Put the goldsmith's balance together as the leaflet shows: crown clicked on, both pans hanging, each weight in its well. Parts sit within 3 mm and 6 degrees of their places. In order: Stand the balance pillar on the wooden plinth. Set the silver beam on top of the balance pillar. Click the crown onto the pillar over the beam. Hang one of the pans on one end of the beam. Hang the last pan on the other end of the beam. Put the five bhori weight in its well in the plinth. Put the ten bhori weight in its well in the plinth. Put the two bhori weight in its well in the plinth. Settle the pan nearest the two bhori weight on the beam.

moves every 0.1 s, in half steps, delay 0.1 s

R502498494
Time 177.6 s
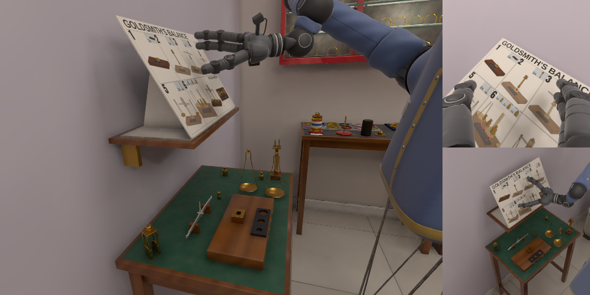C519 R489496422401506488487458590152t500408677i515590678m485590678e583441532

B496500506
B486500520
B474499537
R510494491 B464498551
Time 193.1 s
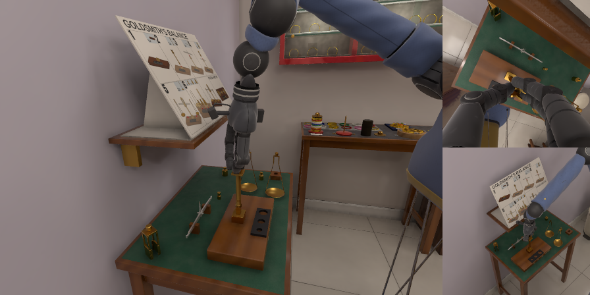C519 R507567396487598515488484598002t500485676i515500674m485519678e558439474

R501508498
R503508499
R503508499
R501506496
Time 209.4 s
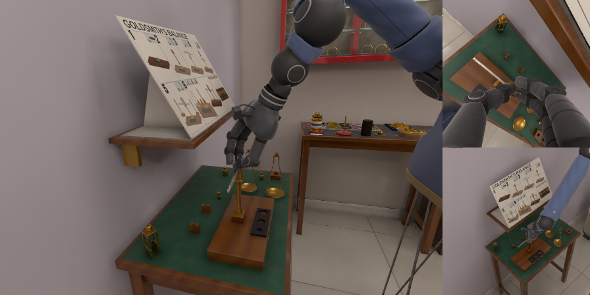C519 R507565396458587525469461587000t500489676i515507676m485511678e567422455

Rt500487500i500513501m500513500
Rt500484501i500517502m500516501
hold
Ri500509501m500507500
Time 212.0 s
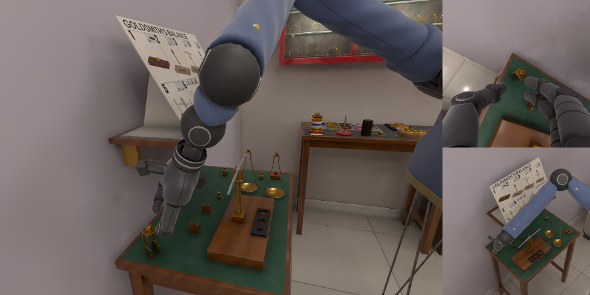C519 R461586366457587526493469595033t500472676i515527678m485528678e544453423

R464520524494498500500
R483510513
hold
hold
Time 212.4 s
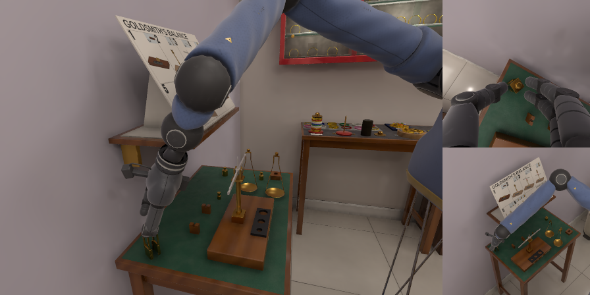C519 R453590370458588522492472596033t500472676i515527678m485528678e541459429

hold
R494512506499500502500t500505500i500495500m500495500
R487524514
R485526514i500495500m500495500
R490518505t500505500i500495500m500495500
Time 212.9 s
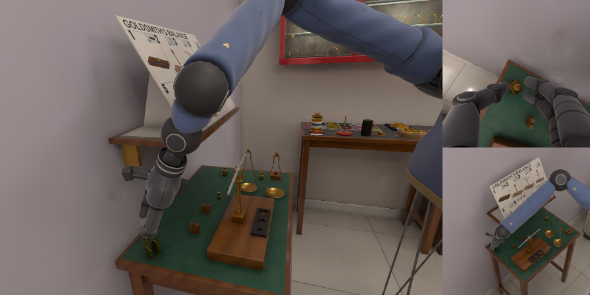C519 R452593372457588522493472596027t500475676i515524678m485524678e540461430

R498508499t500505500i500495500m500495500
Ri500495500m500495500
Rt500504500i500495500m500495500
Rt500505500i500495500m500499500
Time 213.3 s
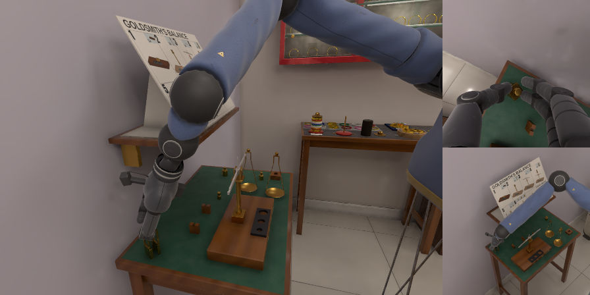C519 R450595373457588522492472596017t500480676i515519678m485520678e539463431

Ri500495500
Rt500505500i500495500m500500499
Rt500505500i500495500
Rt500506500i500495500
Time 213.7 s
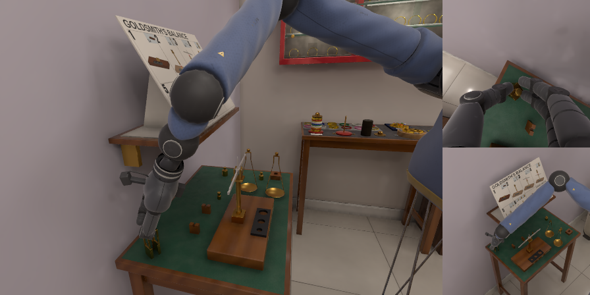C519 R450595373457588522493473596011t500483677i515513678m485520679e539463431

Rt500506500i500495500
Rt500506500m500499500
Rt500507497i500496498m500493498
Rt500512493i500491495m500487496
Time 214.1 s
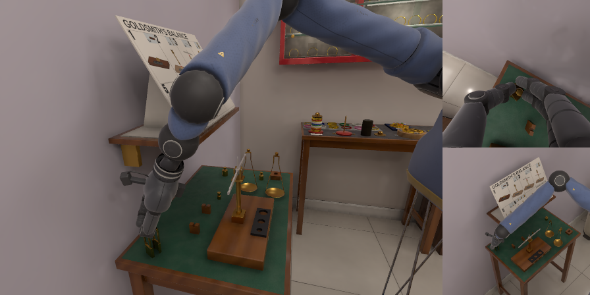C519 R450595373457588522493473596003t500489677i515508678m485522679e539463431

R503496499t500516490i500488493m500483493
R504480495t500514492i500491495m500484494
R510462491501504503500t500512494i500494497m500486495
R530448481504512508500t500506497i500499500m500490497
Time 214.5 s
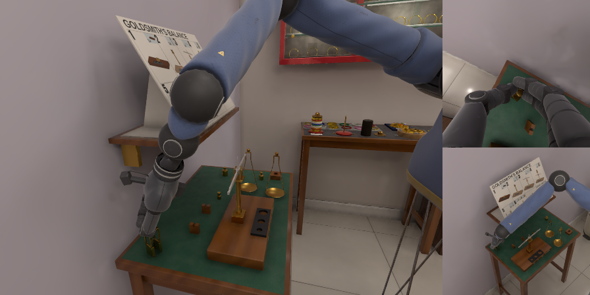C519 R450594373457588522492472596000t500491675i515503675m485522678e539462431

R550444471507522511500m500491497
R568450468508528513500t500508496i500498499m500489497
R577460472506532513500t500510495i500496498m500488496
R580464481504534514500t500512494i500494497m500487495e519474439
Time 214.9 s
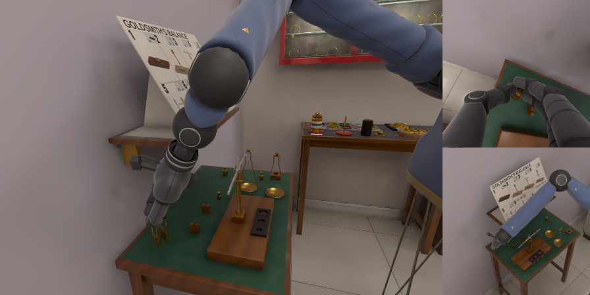C519 R460583368454584531508470595000t500491675i515503676m485521678e543455423

R580460489504534514500t500514493i500493497m500485495e533454427
R580450502502534511500t500515492i500492496m500484494e542442438
R578438512499534508500e551432450
R568426523498534506500e551430473
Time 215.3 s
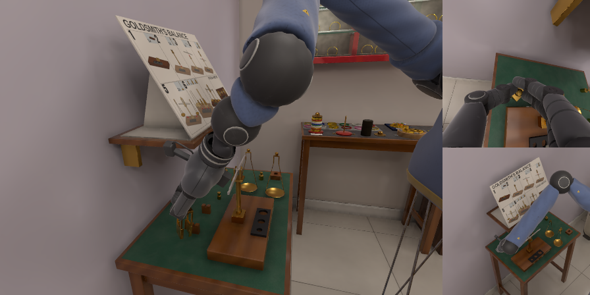C519 R477575367455578543534471590000t500491675i515502675m485521678e550445411

R559418531495534502500e558424486
R553416537494532500500e556426502
R547414541492532497500e561426506
R543414548492532493500e553436524
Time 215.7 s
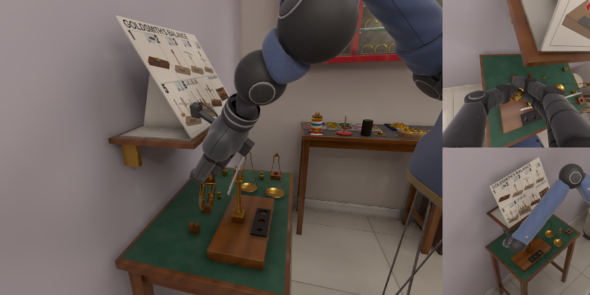C519 R490559373463579549554475580000t500491675i515502675m485521678e563427408

R539414552492532491500e552442528
R536420557491534490500e548448531
R533428558489534488500e534462541
R528442560488534485500e522474546
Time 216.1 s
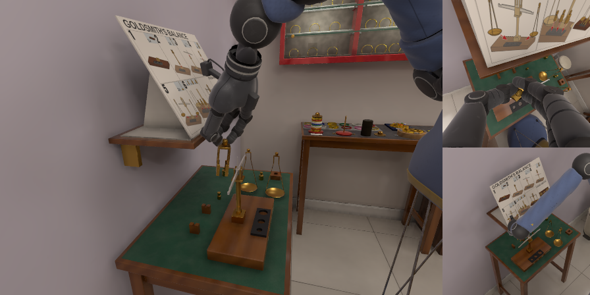C519 R499542384479584551571477567000t500491675i515502675m485521678e576413415

R524464559490532486500e521478531
R521504545493524489500e500496523
R516540529496516492500e473520524
R508552513498508495500e464530517
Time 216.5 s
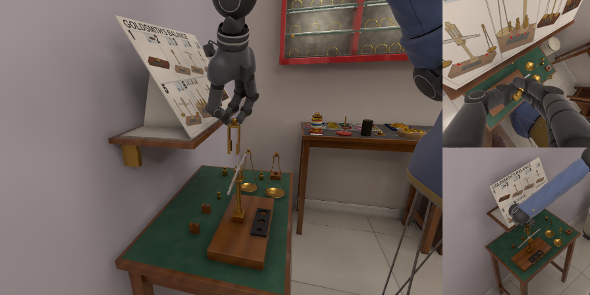C519 R504536396497588547581475552000t500491675i515502675m485521678e580408423

R501540503
R503520497
hold
hold
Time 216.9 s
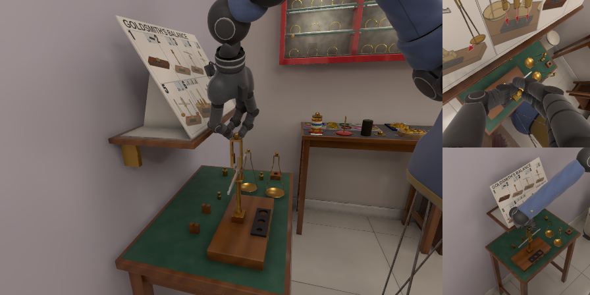C519 R505545398501589546583473550000t500491675i515502675m485521678e575413426

hold
R506500489511504506500
R512502479520506509500
R515502469524506510500
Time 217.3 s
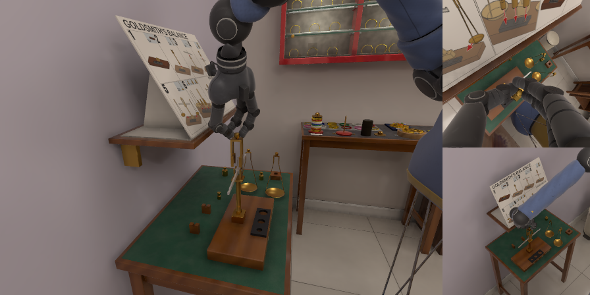C519 R505545398500588548584473548000t500491675i515502675m485521678e575413423

R514500471522506510500e490522423
R510504484515504505500e485522457
R503506497
R498504506
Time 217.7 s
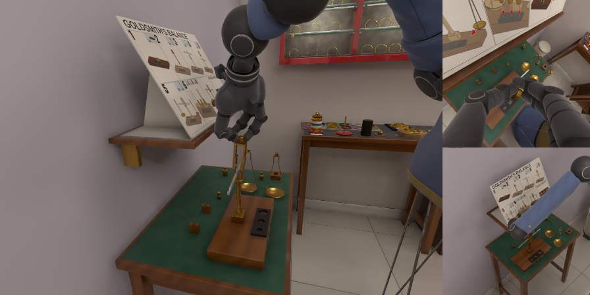C519 R508546393497580561587472541000t500491675i515502675m485521678e574416409

R498500512498500499500
R495498513492500497500
R495500515486500493500
R493500514482500490500
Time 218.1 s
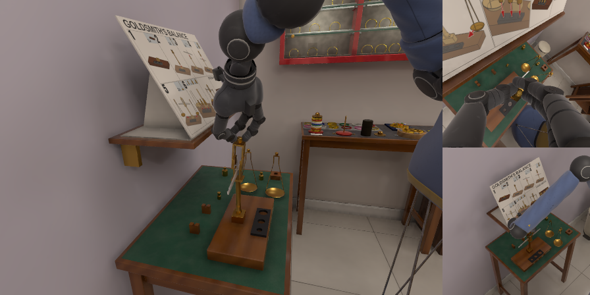C519 R507547395498581559587472541000t500491675i515502675m485521678e573416411

R495502513482500492500
R498502506489500496500
R503502499496500499500
hold
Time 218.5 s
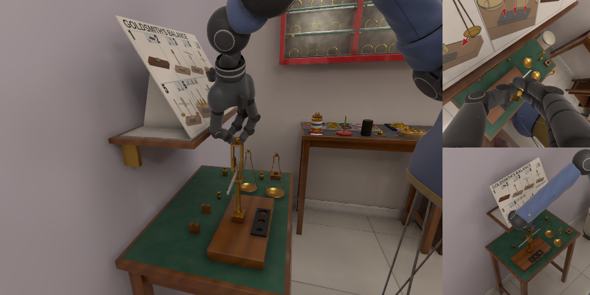C519 R505548398503587550585472544000t500491675i515502675m485521678e571416423

hold
R503498499
hold
hold
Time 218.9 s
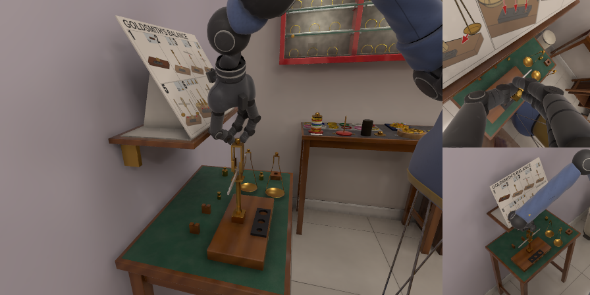C519 R506548397503587549585472544000t500491675i515502675m485521678e571417423

R501506498
R501514496
R503516497
R503514499
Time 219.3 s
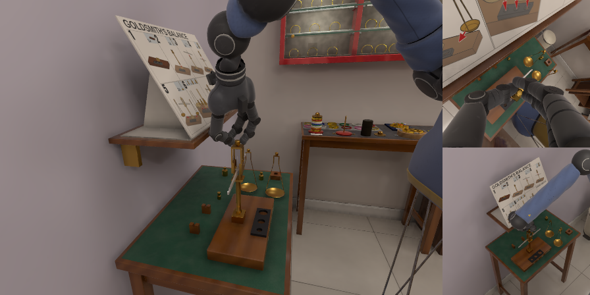C519 R506550398503587549585472544000t500491675i515502675m485521678e569418424

R501512498
R501510498
R501508496
R501508496
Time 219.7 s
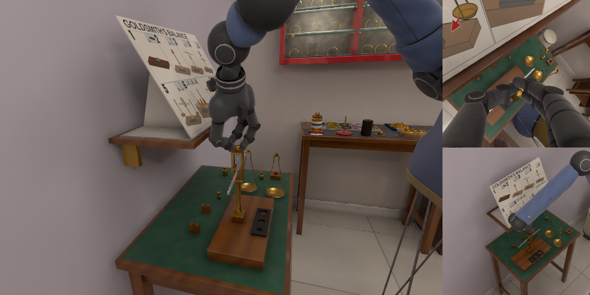C519 R505553398503587549585472544000t500491675i515502675m485521678e568420424

R501514496
R499520497
R499524497
R499528497t500511495i500495498m500484496
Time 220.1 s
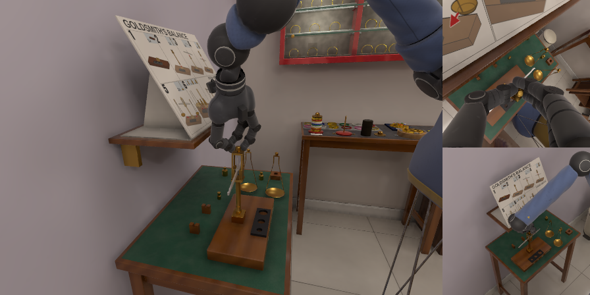C519 R505554397503587550585472544000t500493674i515502675m485523678e567420423

R499532497t500507497i500497499m500487498
R498534499t500503499i500499500m500489499
R500534500499498504500t500499501i500502501m500491500
Rt500498501
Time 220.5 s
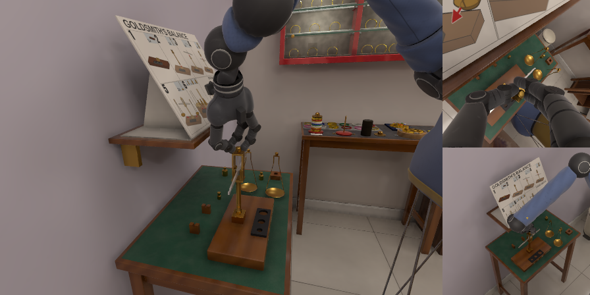C519 R505555397505587550585470544000t500494674i515504676m485526677e566422422

hold
hold
R503520503
R505510504
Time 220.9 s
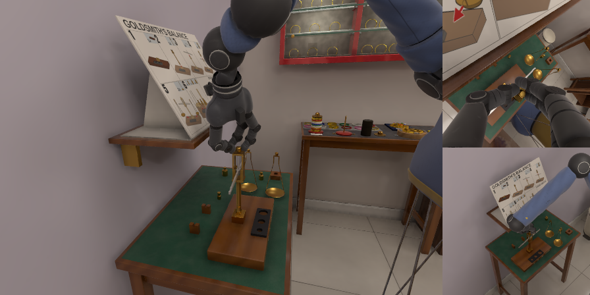C519 R505555397506587550584469544000t500495673i515506677m485527676e565422422

R505502504e507492511
R506494502
R506494500
R507494498
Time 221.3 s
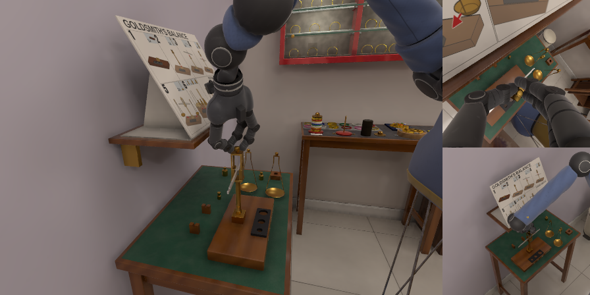C519 R505554398504587549585471544000t500491675i515506677m485522678e567420423

R505492498t500503499i500499500
R503490497t500504498i500498499m500494498
Rt500506497m500494498
Rt500507497i500497499m500493498
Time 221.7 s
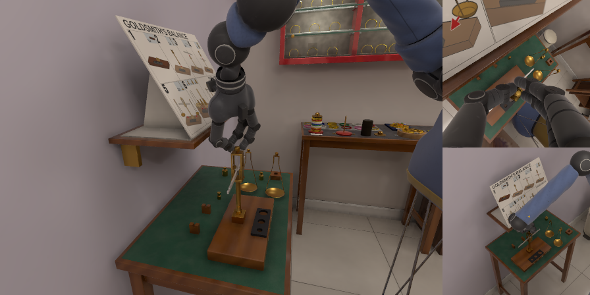C519 R505553398503587549585472545000t500490676i515505676m485520678e568419424

hold
Rt500507497i500497499m500492498
Rt500505498m500494498
Rt500502499i500499499m500498499
R503498499t500499500i500501500m500501500
Rt500498500i500503500m500502500
Rt500496500i500504500m500503500
Rt500495500i500505500m500504500
Rt500485501i500517501m500511500
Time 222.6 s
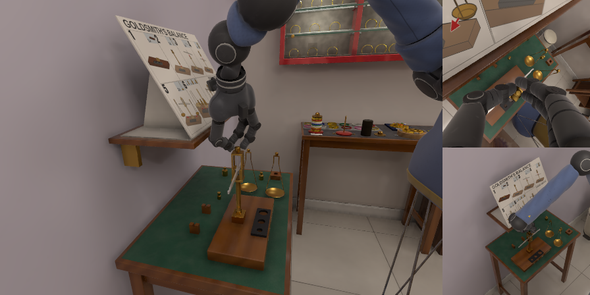C519 R506553398503587549585472545004t500488675i515507676m485522678e568419424

Ri500517502m500508500
Rt500490501m500504500
Rt500496500m500497500
Rt500498500i500503500m500495500
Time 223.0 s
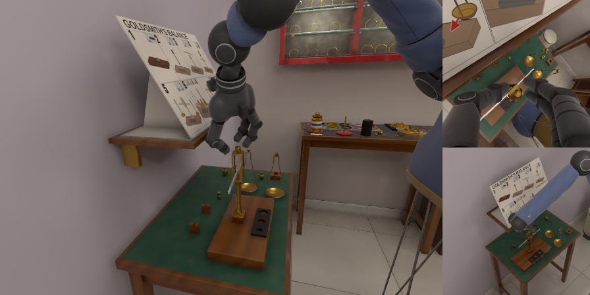C519 R506553398503587549585472545030t500474676i515524678m485530678e568419424

Rm500496500
R501496496i500501500
R500480487
R500462481500498500500
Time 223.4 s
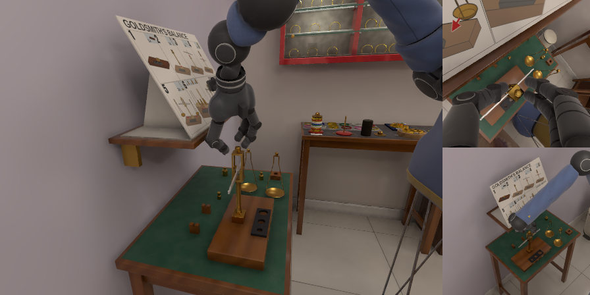C519 R506553397503587549585472545030t500473676i515525678m485526678e568419424

R508452488500486500500
R516454501501474498500
R519468519499466497500
R519486532499464497500
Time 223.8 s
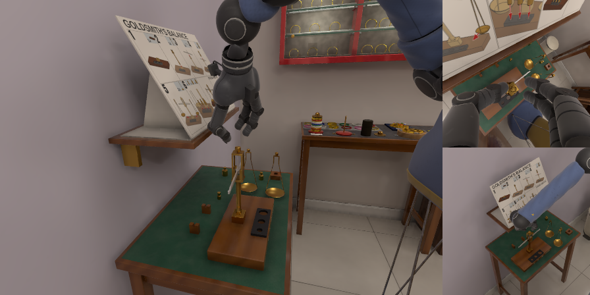C519 R507543396497587549578471556030t500473676i515525678m485526678e574413424

R520498541499464497500e529474550
R521504543499464497500e528476554
R521506543499462497500e526480560
R523510544499462497500e523484563
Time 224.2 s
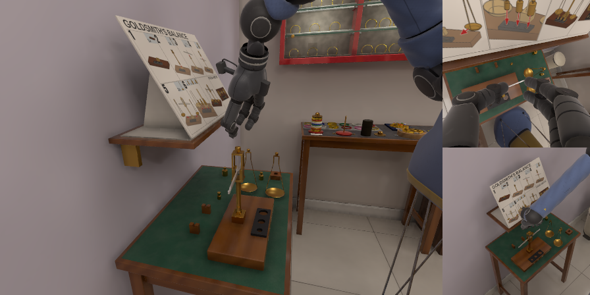C519 R510544406485588546559471575030t500473676i515525678m485526678e582406434

R522510546499464496500e516496577
R521510545499464496500e502514600
R520514547499464497500e503516602
R520514547499464497500e513510593
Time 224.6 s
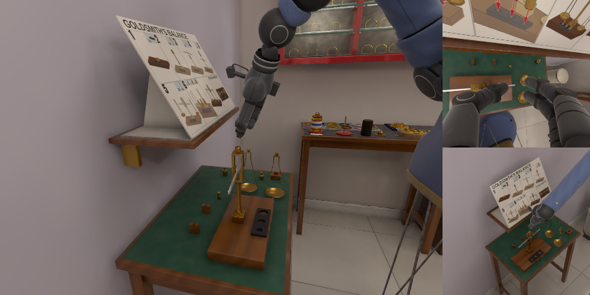C519 R514546416475588540535470589030t500473676i515525678m485526678e585405452

R521514543499464497500e506524606
R521514543499462497500e505534616
R520516547499462497500e516528607
R520516547499464497500e525526599
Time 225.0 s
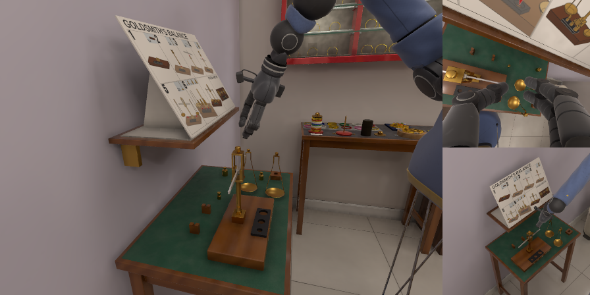C519 R518550426467589531508470595030t500473676i515525678m485526678e587409474

R521518543499464497500e519548618
R521518545501464496500e518562627
R517520548501464496500e529554618
R518522546499464497500e542546605
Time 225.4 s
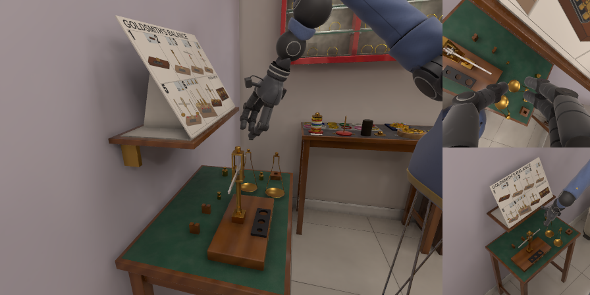C519 R521555437462590521481470594030t500473676i515525678m485526678e592418498

R517524544499464497500
R515528543499464497500
R509536543499464497500e533594615
R503544539499468497500e521622619
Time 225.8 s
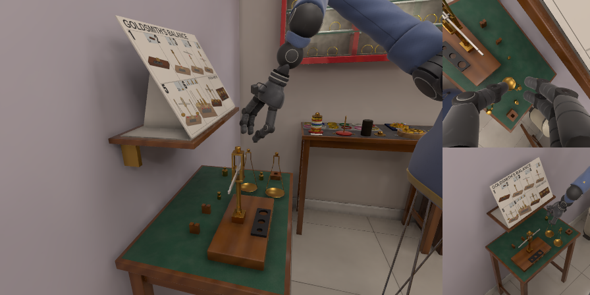C519 R524561447459591509456472585030t500473676i515525678m485526678e600428520

R496544530499478497500e507614591
R494534519501486498500e501574553
R497516503
R499502496
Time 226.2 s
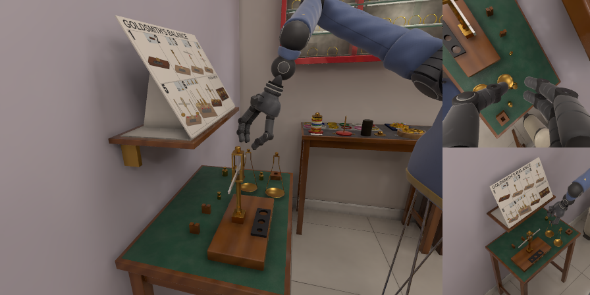C519 R523570453460592503443473577030t500473676i515525678m485526678e602448538

hold
hold
R498514499498500499500t500504500i500496500m500496500
R496528499t500505500i500495500m500495500
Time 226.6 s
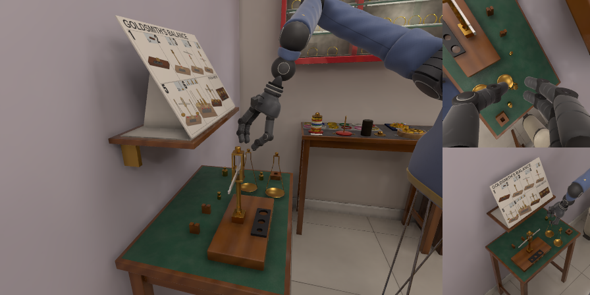C519 R523570453460592503443473577030t500473676i515525678m485526678e602449538

R494528498m500495500
R494516498t500505500i500495500m500495500
R497508497t500504500i500495500m500495500
R501500498t500504500i500495500m500495500
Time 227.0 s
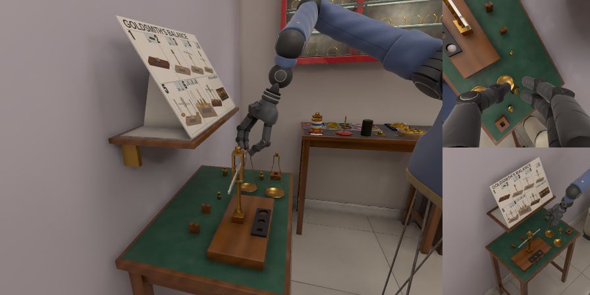C519 R521576453461592502443474578018t500479676i515520678m485520678e599453539

Rt500504500i500495500m500495500
Rt500504500i500495500m500495500
Rt500504500i500495500m500495500
Rt500504500i500495500m500494500
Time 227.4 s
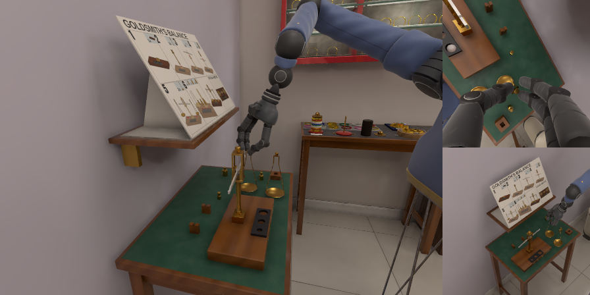C519 R521576453460592502443473578007t500484676i515514678m485514678e599453539

Rt500505500i500495500m500498500
Rt500499500i500495500m500500499
Rt500502499i500499499m500496498
Rt500504497i500498498m500493497
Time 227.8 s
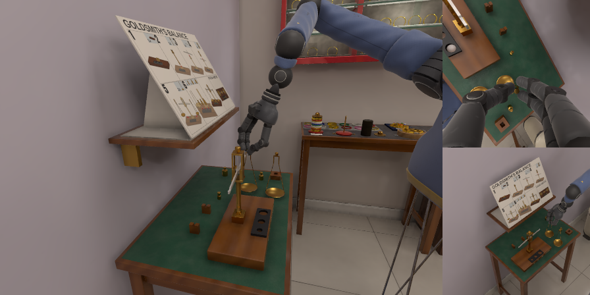C519 R521576453460592502443473578003t500485677i515508678m485513679e599453539

Rt500508497i500497498m500492498
hold
Rm500493497
Rm500491497
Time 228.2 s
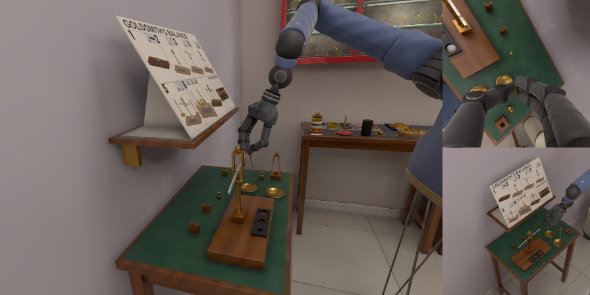C519 R521576453460592502443473578000t500487676i515506676m485512679e599453539

R501498496
hold
R501496496
hold
hold
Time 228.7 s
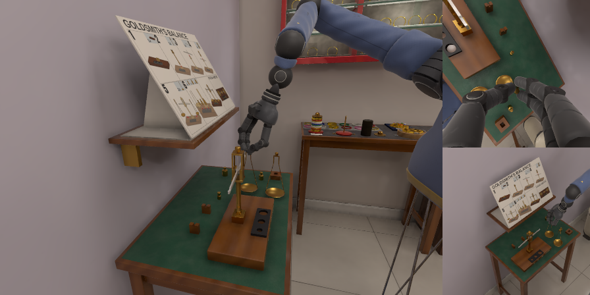C519 R521576453460592502443473578000t500487676i515505676m485512679e598453539

R502486494
R503476491
R506470477499502502500e504480489
R507468460
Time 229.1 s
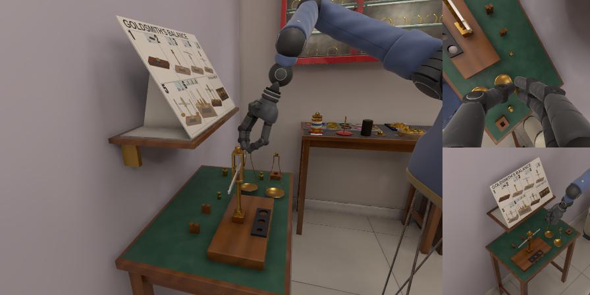C519 R521574452460592502443473578000t500487676i515505676m485512679e599452538

R507462448500502500500
R508456439
R511456425498504499500e474456447
R512458409498504499500e463448428
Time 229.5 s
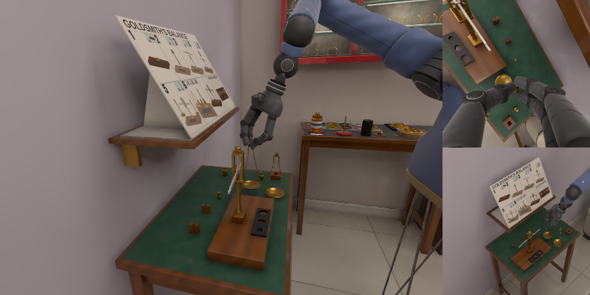C519 R523566442460592502444473579000t500487676i515505676m485512679e596444530

R510462398500504500500
R507468394501504498500
R503474393499504497500e452466412
R498478394497504497500e455470409
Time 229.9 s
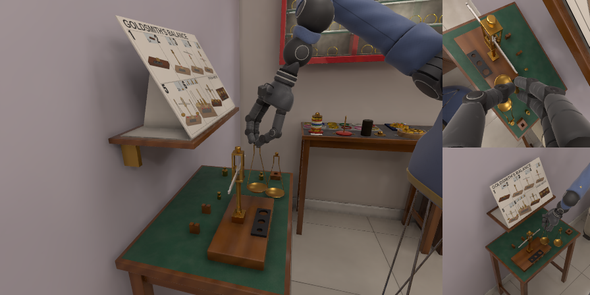C519 R525558422460592504447474581000t500487676i515505676m485512679e586432511

R492482394499504497500e453476408
R488484394498504499500e452484405
R479490394498504499500e453492408
R472494395498504499500e453498408
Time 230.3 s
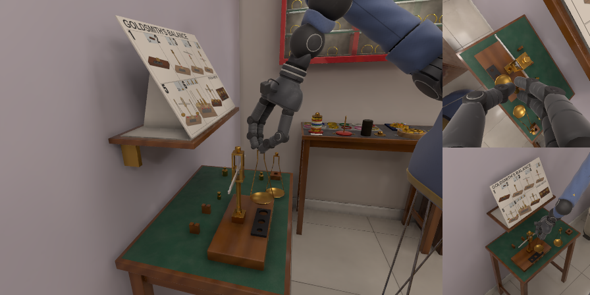C519 R524555399462592504449476583000t500487676i515505676m485512679e576425488

R462498400498504499500e453506408
R455500409500504500500e456510411
R449502427502504501500e463514424
R446500448503504503500e470514439
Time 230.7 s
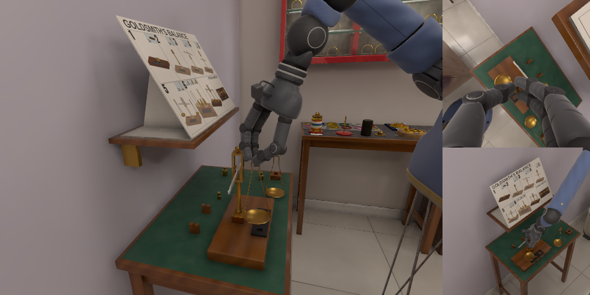C519 R516555377463593505452476584000t500487676i515505676m485512679e567425466

R456500468e478512459
R470502483501502503500
R472500495503502503500
R472500503503502503500
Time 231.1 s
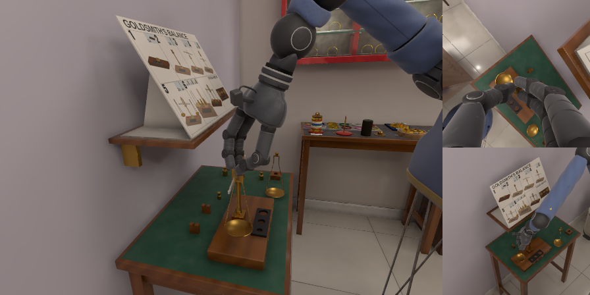C519 R506555370463592508454474585000t500487676i515505676m485512679e563427456

R483498513503502503500
R499498521
R507496515499500502500
hold
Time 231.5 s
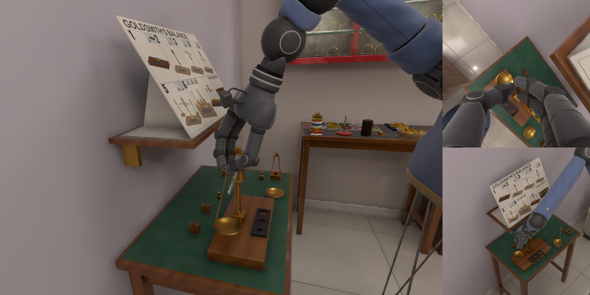C519 R502556372462592510456472585000t500487676i515505676m485512679e562427456

hold
hold
hold
R501508498502500501500
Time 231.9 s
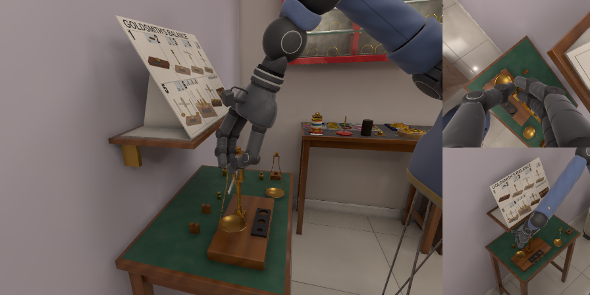C519 R503556373461592510456472585000t500487676i515505676m485512679e562427457

R498518499
R499526497502500501500
R499530497503500499500
R499534497504498499500
